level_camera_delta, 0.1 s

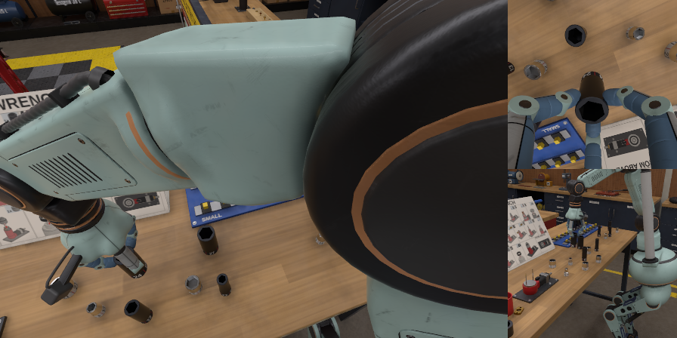R -236 440 170, -2 100 1, -81 -2 58, 28, tips 0 -23 145, 19 10 145, -18 11 144. Base. Camera 565, 0 75 66, 100 0 0

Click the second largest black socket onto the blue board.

R534475528501494500485t500522489i473485482m526484483 B500500500
